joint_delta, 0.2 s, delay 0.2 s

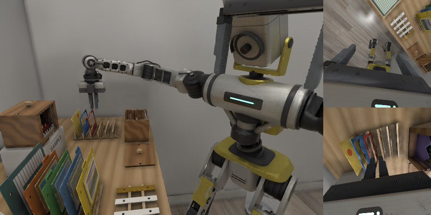R joints 54 93 -43 79 -90 101 -70, 329 -604 146, 0 1 -100, -83 55 1, 10. L joints 156 21 -125 78 -32 102 -136, 383 129 415, 0 0 -100, 0 -100 0, 110. Torso joints 338. Base. Camera 656 228 448, -64 -69 -33, -74 67 4

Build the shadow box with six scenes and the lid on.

R504485507484481505492500 L500500500499500500500500 B500500500
